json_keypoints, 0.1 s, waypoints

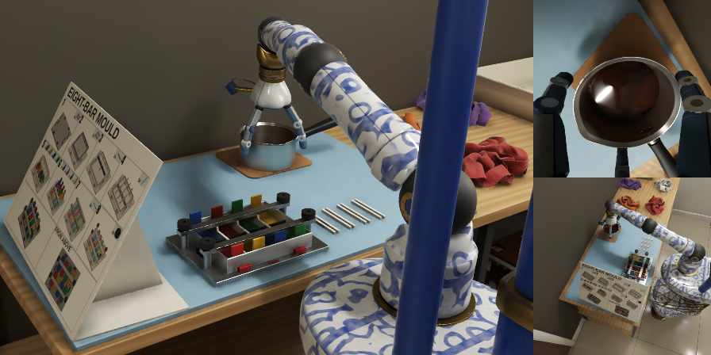R 701 -151 73, 8 -3 -100, 27 -96 5, 142, tips 0 -82 147, 75 43 145, -71 41 147. Base. Camera -595 789 701, 74 -53 -41, -57 -82 4
{"arm": {"points": [691.8, -147.5, 192.2, 679.0, -73.0, 68.7, 723.1, -228.8, 76.5], "thumb": [0.0, -82.2, 146.6], "index": [75.0, 42.9, 144.9], "middle": [-70.9, 41.2, 146.9]}, "base": [0.0, 0.0, 0.000]}

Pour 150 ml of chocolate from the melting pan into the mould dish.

{"arm": {"points": [686.7, -146.0, 193.6, 670.6, -70.5, 71.1, 715.0, -226.3, 76.5], "thumb": [0.0, -82.3, 146.5], "index": [68.6, 40.5, 147.3], "middle": [-71.5, 41.7, 146.9]}, "base": [0.0, -0.5, 0.000]}
